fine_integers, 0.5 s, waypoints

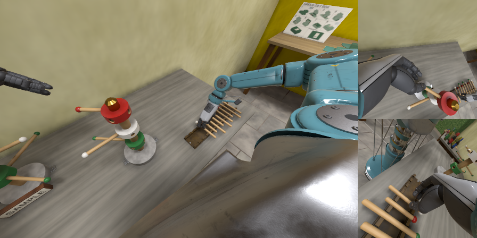R 336 -367 65, 1 -11 -99, -11 99 -11, 18, tips 15 31 124, 21 63 125, 4 63 125. L 546 97 385, -40 -73 -55, -78 -5 63, 20, tips 15 -29 124, 21 -64 126, 4 -64 125. Base. Head -36 53. Camera 132 -43 583, 49 -35 -80, -59 -81 0
33611,-36679,6511,-1745,31289,-1702,1761,1477,3055,12415,2133,6291,12511,399,6341,12510,54611,9729,38506,17728,-12357,1265,2002,1517,-2924,12433,2144,-6428,12567,429,-6425,12515,0,0,0,-6296,9251

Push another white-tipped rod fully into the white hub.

33651,-36632,2975,-1744,31288,-1700,1752,1477,3069,12369,2130,6300,12510,402,6326,12498,54643,9718,38477,17728,-12354,1260,2009,1529,-2927,12435,2189,-6466,12567,430,-6500,12515,4,9,4,-6299,9249
